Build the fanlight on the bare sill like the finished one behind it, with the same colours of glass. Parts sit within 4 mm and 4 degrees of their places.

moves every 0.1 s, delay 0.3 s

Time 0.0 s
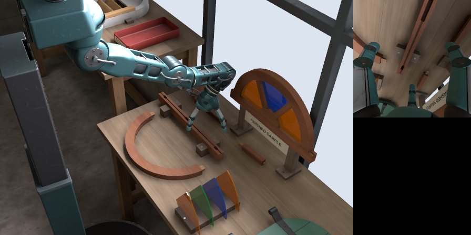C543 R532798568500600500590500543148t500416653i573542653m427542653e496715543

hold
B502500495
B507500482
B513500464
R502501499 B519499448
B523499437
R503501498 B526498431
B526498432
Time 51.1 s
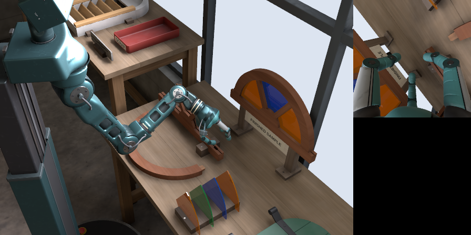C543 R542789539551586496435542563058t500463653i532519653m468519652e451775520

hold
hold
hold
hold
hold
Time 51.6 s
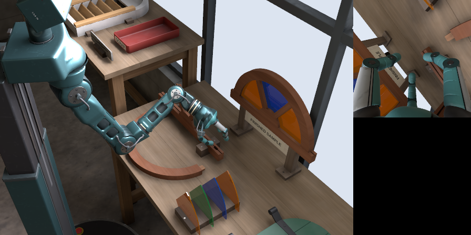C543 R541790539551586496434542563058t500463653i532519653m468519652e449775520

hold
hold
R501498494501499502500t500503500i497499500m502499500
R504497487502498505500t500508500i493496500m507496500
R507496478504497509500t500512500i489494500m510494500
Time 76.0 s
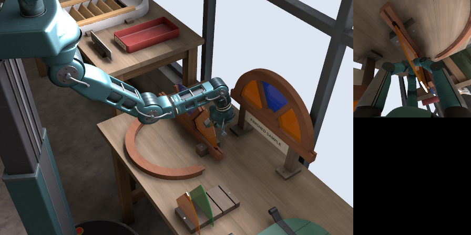C543 R536793560472588539418457537000t500494651i510506653m495503652e475738521

R499503501
hold
hold
R500499500
hold
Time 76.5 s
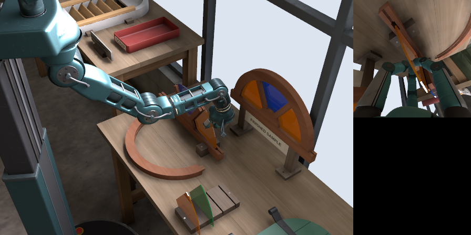C543 R535794560472588539418457537000t500494651i510506653m495503652e475738521

hold
R499500501499499499500
R497502502499499498500
R496502503499500498500
R496501503499500498500
R497500503
R499500503
R501500503499500502500
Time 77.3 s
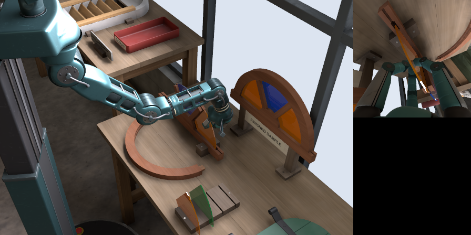C543 R535795561474589538416460537000t500494651i510506653m495503652e474739522

R502500502498500503500
R501500502499500503500
R501500501
R500500499501500501500
R500499498503500500500
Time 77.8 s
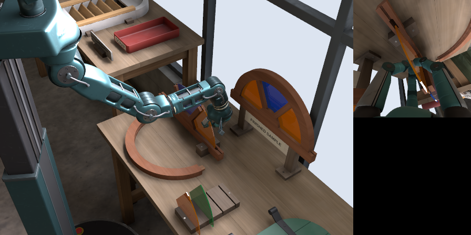C543 R534795562473589536417460538000t500494651i510506653m495503652e474738523

R499499499503500500500
R498499500503500500500
R497499503501500500500
R497500504499500499500
R497501505498500498500
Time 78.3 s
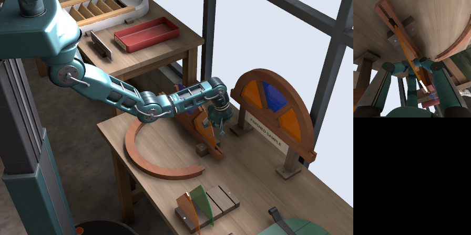C543 R534795562471588538417457537000t500494651i510506653m495503652e475738523

R498501503498500499500
R499501502
R499501501
hold
hold
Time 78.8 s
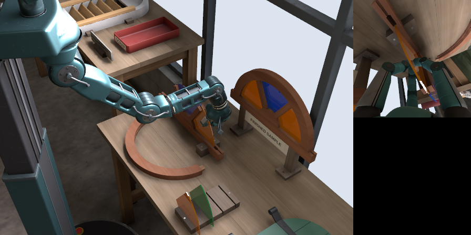C543 R533795564473589537417459537000t500494651i510506653m495503652e473739523

Rt500504496i484491489m514492490
Rt500490500i507504500m493504500
Rt500490500
Rt500487501i507504499m493504500
Rt500490501i507504499m493504499
R500500500t500493501i506503500m492505500
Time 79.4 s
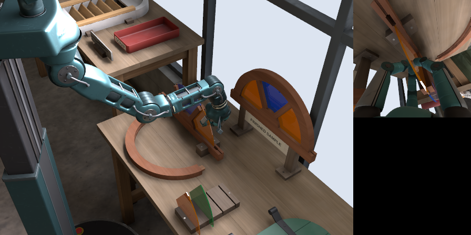C543 R533795564473589536417459537002t500491651i511506652m494503651e473739524

Ri503502501m491505501
Rm494503502
hold
hold
R502493497
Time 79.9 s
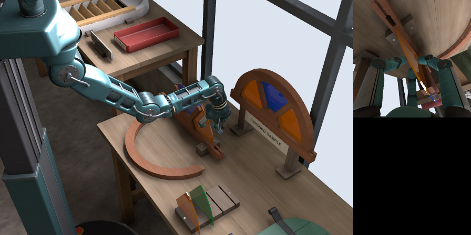C543 R533795564473589536417459537028t500477652i520512652m482510651e473739524

R504485494
R507479491
R507477489500501500500
R507477481499503500500
R506480472497505501500
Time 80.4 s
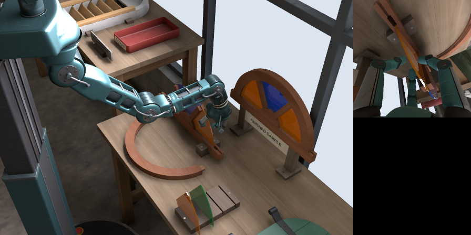C543 R533793563473589536417459537031t500476652i520512652m480512652e474739523

R502488460495510501500
R499495451494514502500
R496501445493516502500
R494502444492516502500
R492503445492517502500
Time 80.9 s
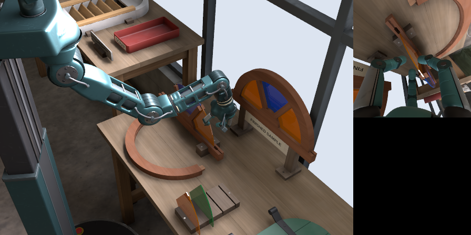C543 R537783553474590536419460543030t500476652i520512652m480512652e476738519

R492502446493517502500
R491501446493516501500
R490501446492516501500
R488501446492516501500
R486501446492516502500
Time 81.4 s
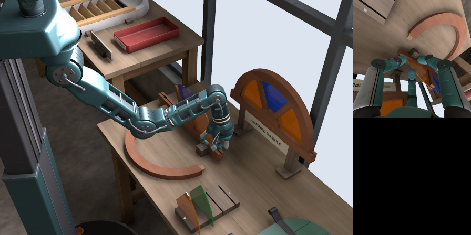C543 R534783525482593531437465570030t500476652i520512652m480512652e471744508

R485501448493516501500
R483502449493516501500
R480503449493516501500
R478503449493515501500
R477507453493514501500
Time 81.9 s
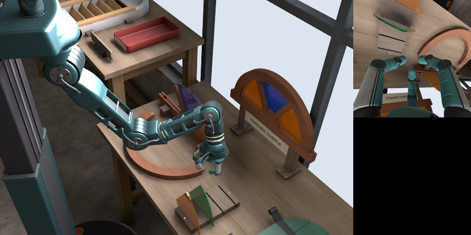C543 R528783496488597523461475589030t500476652i520512652m480512652e467748499

R477513458494513501500
R482520471495509501500
R488525485497505501500
R494523495
R498518500499501500500
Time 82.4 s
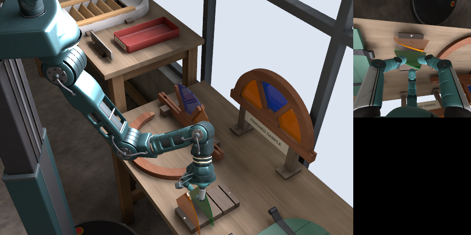C543 R517787468493599513490486598030t500476652i520512652m480512652e459752491

R500510502
hold
R500501500
hold
hold
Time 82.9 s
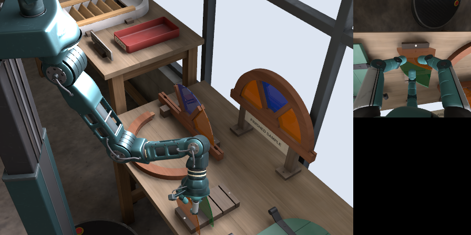C543 R513797464493599511495489599030t500476652i520512652m480512652e455754491

hold
R499507502501500500500t500505500i496498500m504498500
R497514503
R497519503t500505500i496498500m504498500
R498519502t500505500i496498500m504497500
R499514502t500505500i496498500m504498500
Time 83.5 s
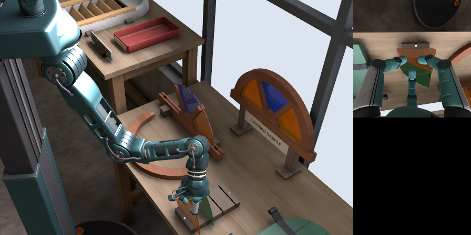C543 R513798464493599511495489599030t500476652i520512652m480512652e454754491

R499508501t500505500i496498500m504497500
Rt500505500i496497500m505497500
R500501500t500505500i496497500
Rt500505500i495497500m505497500
Rt500505500i495497500m501500500
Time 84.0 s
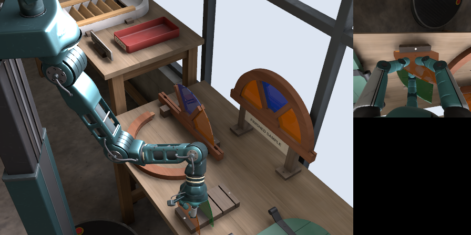C543 R512806465493599512495488599014t500486652i514508653m486508653e452755492

Rt500506500i495497500
Rt500505497i494496496m508495495
Rt500513491i483490487m521488487
Rt500521484i474485477m530482477
Rt500523484i472484476m532481474
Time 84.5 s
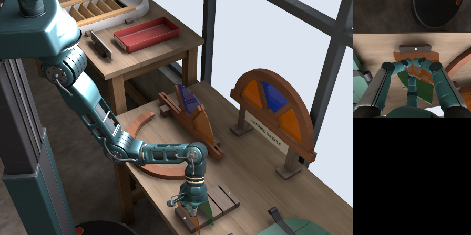C543 R512806465493599512495488599005t500492653i508505653m488507654e452755492

hold
R500498500
R500491500
R500483500
R500474499
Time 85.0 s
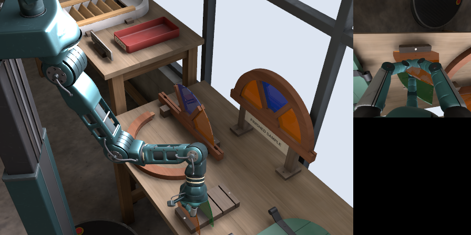C543 R512806465493599512495488599000t500494651i506503651m490506652e452755492

R501468499
R504460497500501500500
R510454494500502499500
R518452489500504498500
R525454484500505498500
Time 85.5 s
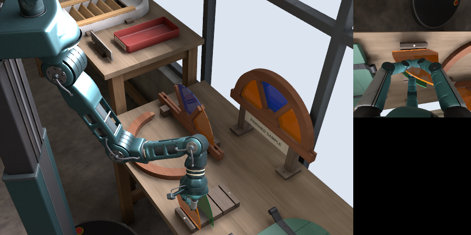C543 R513795465493599512495488599000t500494651i506503651m490506652e454755492

R531458480499507497500
R534462477498507497500
R535465475498508496500
R536465474498509495500
R536467473498510495500
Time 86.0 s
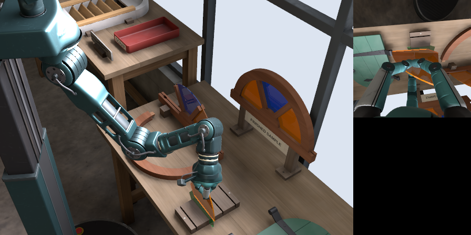C543 R525771458498599511504489599000t500494651i506503651m490506652e469745486

R537468472498511494500
R538469473499512493500
R538469475500514492500
R535474481501516491500
R532480489501517491500
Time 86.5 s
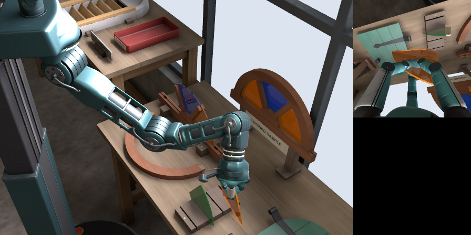C543 R544754444508599507520491598000t500494651i506503651m490506652e485726477

R528489498503517491500
R524495507504517491500
R520503515505517492500
R518508521506517492500
R515514527507517493500
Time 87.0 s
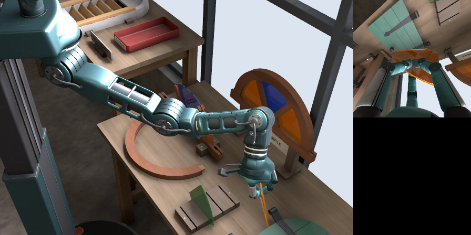C543 R562744437525597506546483587000t500494651i506503651m490506652e495703472

R513517530508517494500
R511520534508517495500
R508522536508517496500
R506525540508518496500
R504526542508518497500
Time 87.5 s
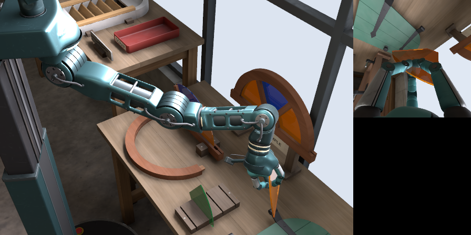C543 R571750450538592507567467566000t500494651i506503651m490506652e498700476

R501527546508518498500
R499527548507517499500
R495528549507517499500
R493527549507517500500
R491525549506516500500
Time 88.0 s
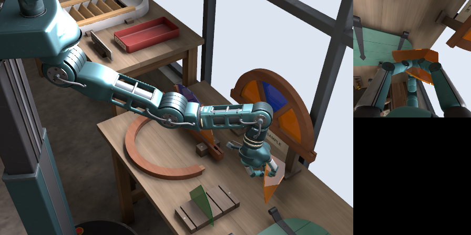C543 R573763469545589506581457540000t500494651i506503651m490506652e497709485

R490523549506515500500
R488522551506515500500
R488519551506515500500
R488516552506514499500
R488514553506514499500
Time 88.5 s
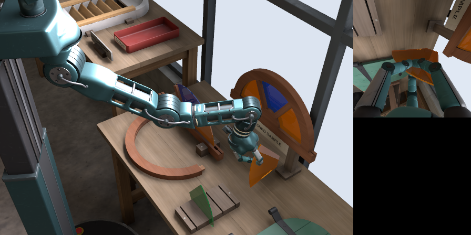C543 R569778498546589502589454507000t500494651i506503651m490506652e493721498

R489511554506514498500
R489508554507514498500
R489505554507514498500
R489502555508514498500
R488500555508513498500
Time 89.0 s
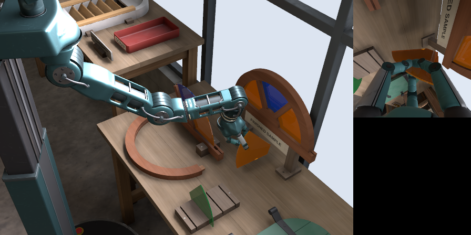C543 R563785523547588498586453481000t500494651i506503651m490506652e486729511

R487498555509513498500
R486497554509513499500
R485496553509513500500
R483495553509513501500
R483494549508512501500
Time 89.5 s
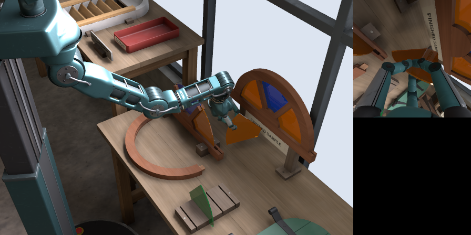C543 R556786555550587498576456452000t500494651i506503651m490506652e480733522

R489495531505508501500
R496498511
R500499500
hold
R499499502501500500500
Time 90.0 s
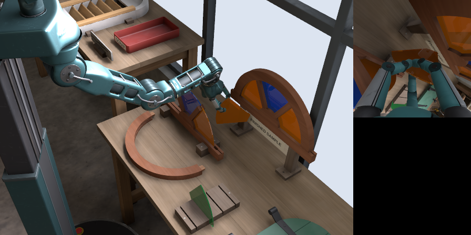C543 R549784577548588499565464434000t500494651i506503651m490506652e476732533

R491497520504505501500
R482494540506510502500
R475492551507512503500
R472492551507513505500
R470493547506513506500
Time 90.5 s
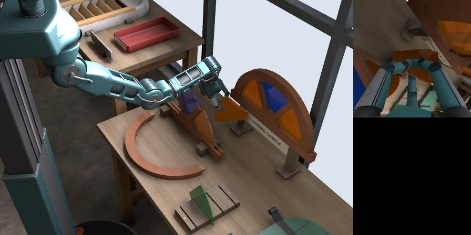C543 R548784579547588500564466431000t500494651i506503651m490506652e475732534

R469493545506512506500
R466494543505512506500
R463495542504512507500
R461494541503512507500
R459495538502512508500
